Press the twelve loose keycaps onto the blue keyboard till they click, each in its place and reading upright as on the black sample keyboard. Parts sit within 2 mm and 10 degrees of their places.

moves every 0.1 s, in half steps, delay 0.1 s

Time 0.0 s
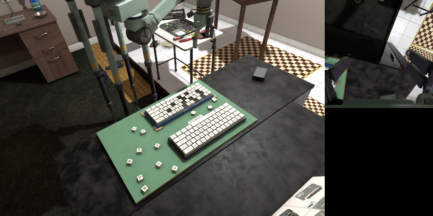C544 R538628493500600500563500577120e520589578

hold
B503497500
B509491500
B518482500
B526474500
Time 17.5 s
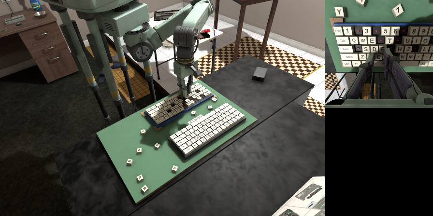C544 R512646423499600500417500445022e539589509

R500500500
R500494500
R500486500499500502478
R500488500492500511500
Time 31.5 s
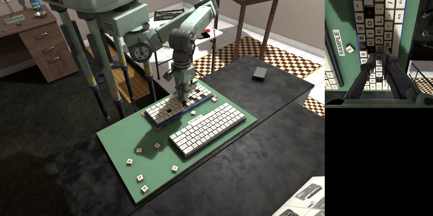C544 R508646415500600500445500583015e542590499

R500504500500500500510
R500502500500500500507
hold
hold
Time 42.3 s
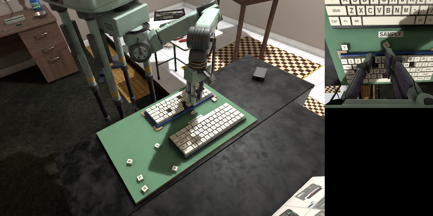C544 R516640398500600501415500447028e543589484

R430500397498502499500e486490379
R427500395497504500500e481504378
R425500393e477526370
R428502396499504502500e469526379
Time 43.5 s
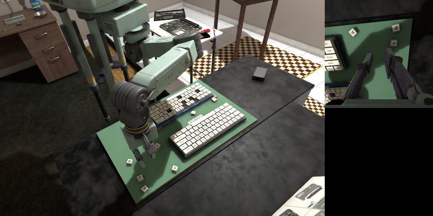C544 R471641335500600501411501453028e510593415

R476542459
R488544479
R496538492
R500528497
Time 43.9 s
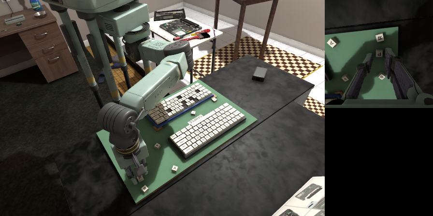C544 R467649329501600500411501454028e505598410

R503514500
hold
hold
hold
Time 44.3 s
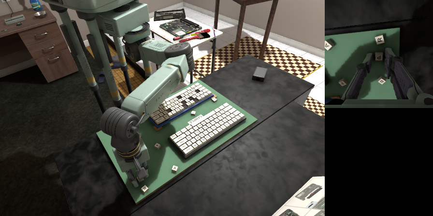C544 R467651329501600500411500454028e506599410

R500502500500502500484
hold
R500500500
hold
hold
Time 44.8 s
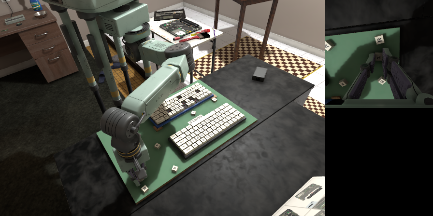C544 R467651329501600500411500454016e506599410

hold
R500496500500500500494
R500474500
R500452503500502500500
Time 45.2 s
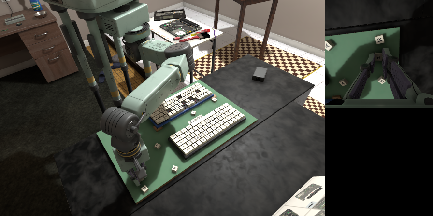C544 R467648329500600500411500455016e506598410

R504444515500516500500
R512452531500536500500
R520472553502566501500
R527490570502590501500
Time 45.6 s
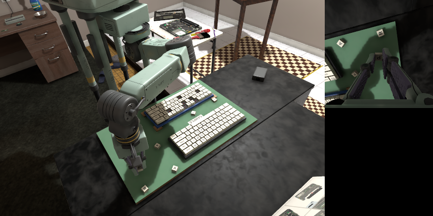C544 R469640335500600500402500479016e510593414

R530500580502602501500
R530500583502604501500
R530500583503602500500
R530502583503602500500e557526553
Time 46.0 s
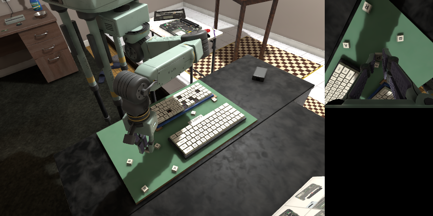C544 R476640354500600499419501558016e524595427

R529502584503604500500e555524559
R529502582502602501500e546502565
R530500583502606501500e546502572
R530500583503604500500e542500574
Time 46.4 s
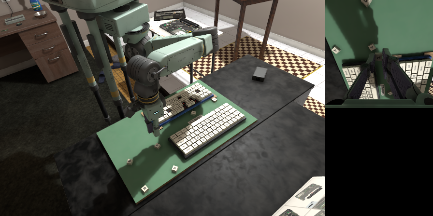C544 R482640371500600499480501598016e535597441

R530502583503602500500e537502573
R529500584501604498500e533494580
R530500583502604501500e530502580
R530500580503602500500e525494584
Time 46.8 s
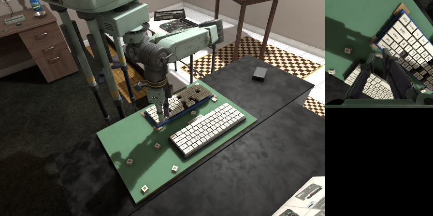C544 R489640389500600499552501585016e542597457

R525506566503586500500e519504567
R517508550502564501500e515516546
R510512530502540501500e510514530
R508512516500522500500e503500520
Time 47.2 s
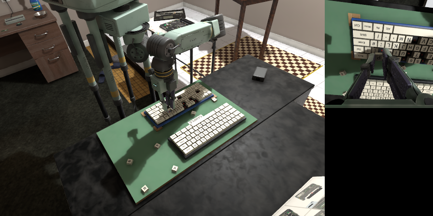C544 R492641398500600500581501559016e545599468

R502508507e498494509
R502504501500502500500
R500502500
hold
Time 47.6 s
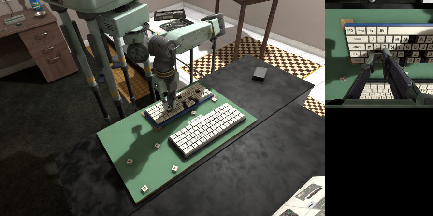C544 R492642399500600500583500555016e545599470

hold
R500508500
R500518500
R500520500
R500514500
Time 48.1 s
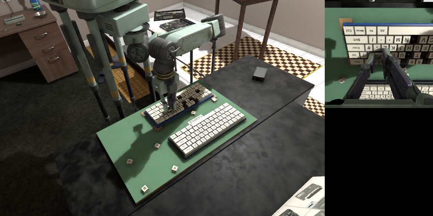C544 R492645398500600500583500556016e546600470

R500508500
R500504500500498500510
R500500500500498500507
R500500500500500500500
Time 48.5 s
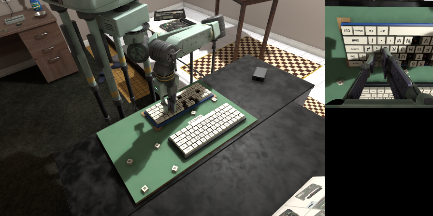C544 R492646399500600500583500556023e546600470

hold
R500500500
R500492500
R500486500501500498477
R500488500510500487500
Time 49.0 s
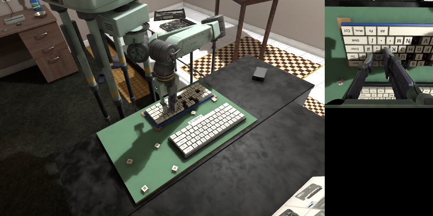C544 R492645399500600500583500556022e546600470

R502496501516500475500
R500504500521500468500
R502508501520500470500
R502512501513500480500
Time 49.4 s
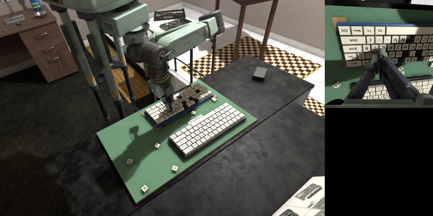C544 R493645399519597513581476554000e540590459

R502518501
R500522500
R500528500
R501528498
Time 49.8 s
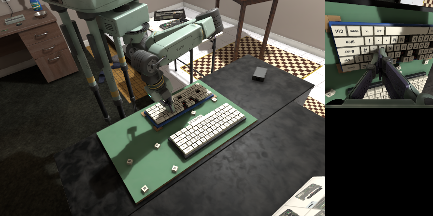C544 R493647399524596515579472554000e539590456

hold
hold
R503494500
R500468497499500504528
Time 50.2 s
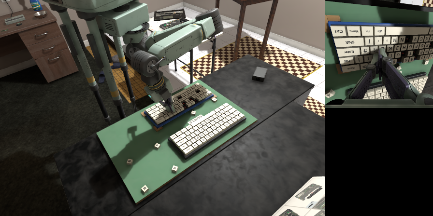C544 R493647399524596515579472554000e539589456

R489460482490494513500
R473468462482484524500
R453486432477472530500
R440496410477464528500
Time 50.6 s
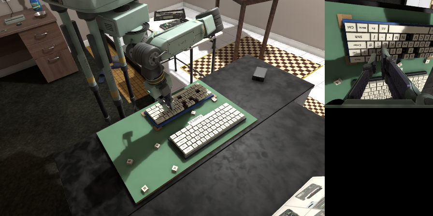C544 R487640391508599507576490564022e539591456

R431500398482460517500
R431500398492460507500
R431500395497458500500
R433500397498458499500
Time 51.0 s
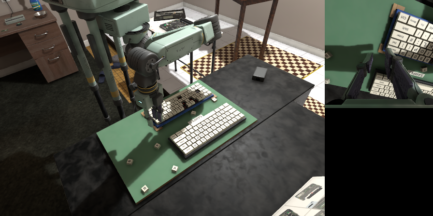C544 R475640372500600501557500582028e530589439

R433500399498460499500
R435502403497462500500
R444516415497466500500
R458530436498474499500
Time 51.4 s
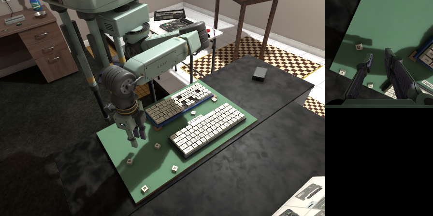C544 R460641350500600501529499596028e515589421

R476540462498484499500
R487542480497492500500
R496536492497496500500
R498526496
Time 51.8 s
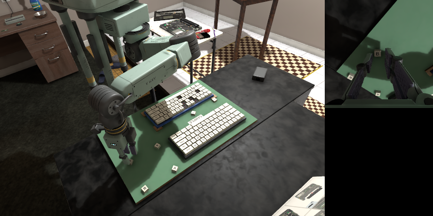C544 R457649344500600500521500598028e511593416

R500514500
hold
hold
R500500500
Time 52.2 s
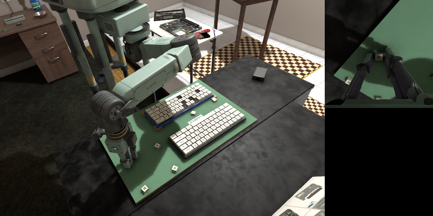C544 R457651344500600500521500598028e512593416

R500500500500500500484
hold
hold
hold
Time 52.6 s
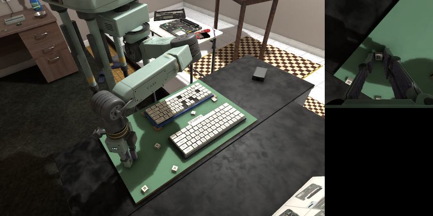C544 R457651344500600500521500598016e512593416

hold
hold
R500496500500500500495
R500476500
R500452503500498500500
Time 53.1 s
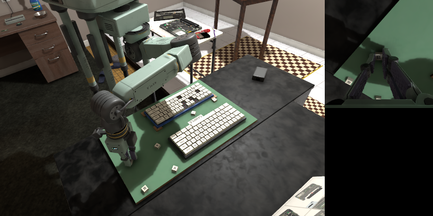C544 R457651344500600500521500598015e512593416

R510444517500486500500
R524452535500466500500e527486528
R543472562500440500500e553490552
R556492585502420501500e571504569
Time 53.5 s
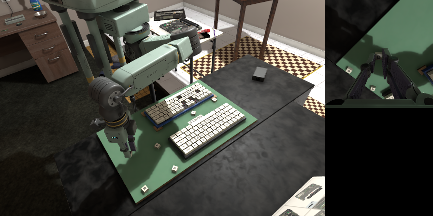C544 R460640349500600499504501600015e517589423

R562500597502410501500e575502584
R563500600503408500500e569504587
R566500602503406500500e566506595
R564502598502410501500e556496602
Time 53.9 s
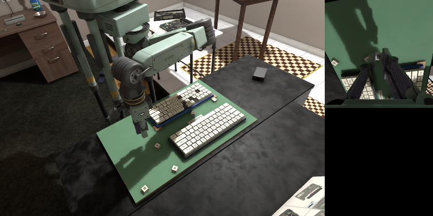C544 R473640370500600499443501582015e532589442

R564502598502408501500e548494609
R563500600502406501500e544508608
R564500601502406501500e534504618
R567500601503406500500e521488628
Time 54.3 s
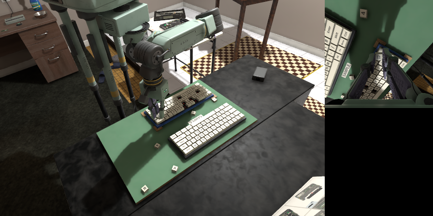C544 R488640393500600499402500521015e542590466

R564500601504408501500e507482633
R562502597502410501500e507510623
R551506581502424501500e506524602
R538508559502444501500
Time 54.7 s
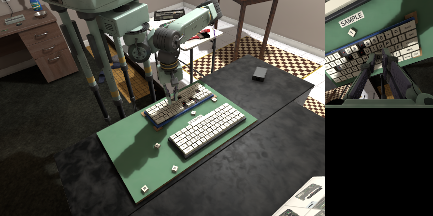C544 R499640411500600499406500465015e543591492

R525512536503464500500
R513512520501482498500
R505508506500492500500
R502502501500498500500
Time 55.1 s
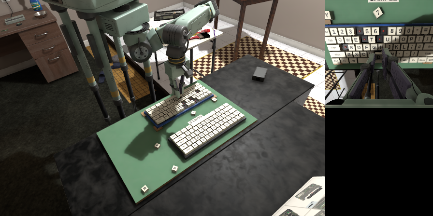C544 R504642418500600500417500445015e543591499

hold
hold
R499510502
R499520502
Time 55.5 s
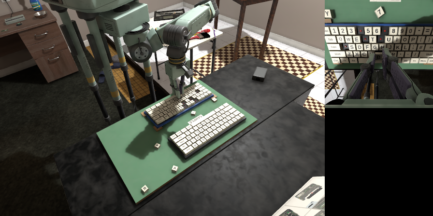C544 R504643418500600500417500444015e543591499

R500520500
R500514500
R500508500
R500504500500498500510
